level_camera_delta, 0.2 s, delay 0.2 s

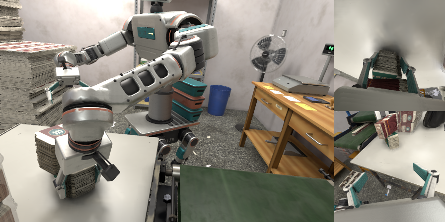R -381 304 764, 41 50 -76, -88 0 -48, 144. L -195 386 385, -25 93 27, -74 0 -68, 75. Camera 413, 3 38 92, 100 -9 0

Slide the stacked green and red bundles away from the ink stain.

R500500500500500500500 L500500500500500500538
